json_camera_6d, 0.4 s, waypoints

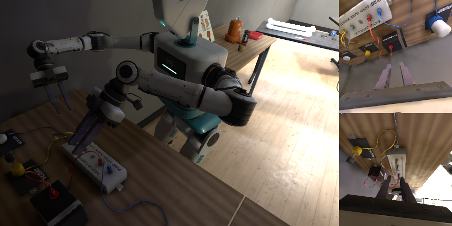R -428 -16 851, 39 92 4, 78 -36 51, 32. L -268 94 598, -62 78 11, 58 54 -61, 32. Base. Camera 762, 7 -77 -63
{"right": {"position": [-0.428, -0.016, 0.851], "rotation": [-0.487, 0.166, 0.858, 0.780, -0.358, 0.513], "gripper": 0.032}, "left": {"position": [-0.268, 0.094, 0.598], "rotation": [0.532, 0.314, 0.786, 0.579, 0.543, -0.609], "gripper": 0.032}, "base": [0.000, 0.000, 0.000]}

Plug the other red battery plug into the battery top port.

{"done": true}
